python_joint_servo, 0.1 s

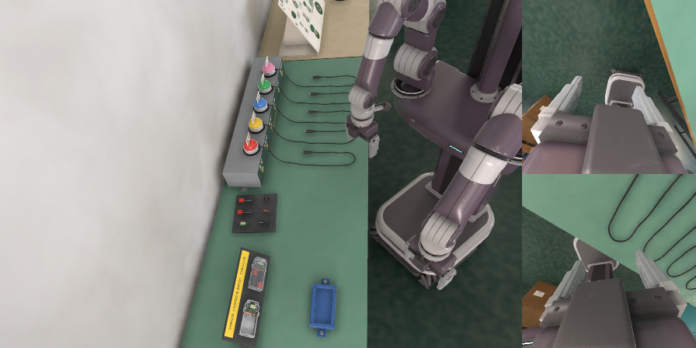R joints -5 -3 38 122 0 22 5, 308 -165 82, 0 0 -100, 0 -100 0, 94. L joints 10 35 9 90 0 46 -10, 499 263 108, 0 0 -100, 0 -100 0, 94. Torso joints 651. Base. Camera 902 432 1097, -21 -58 -79, -80 56 -20
right.servo_j([-0.094, -0.047, 0.667, 2.130, -0.001, 0.392, 0.095])
right.gripper.move(0.094)
left.servo_j([0.167, 0.604, 0.159, 1.576, 0.000, 0.802, -0.167])
left.gripper.move(0.094)
torso.move(0.651)
base.move(0.000, 0.000, 0.000)

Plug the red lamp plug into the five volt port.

right.servo_j([-0.093, -0.064, 0.654, 2.135, -0.001, 0.417, 0.094])
left.servo_j([0.169, 0.592, 0.157, 1.575, 0.000, 0.818, -0.169])
torso.move(0.638)
